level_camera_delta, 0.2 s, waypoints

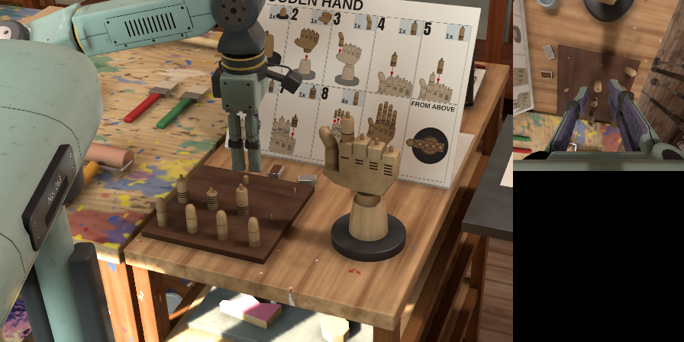R -49 671 1138, 0 100 0, -24 0 -97, 33. Base. Camera 799, -3 53 85, 100 6 0

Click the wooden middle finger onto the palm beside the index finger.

R483525505500500500500 B500500500
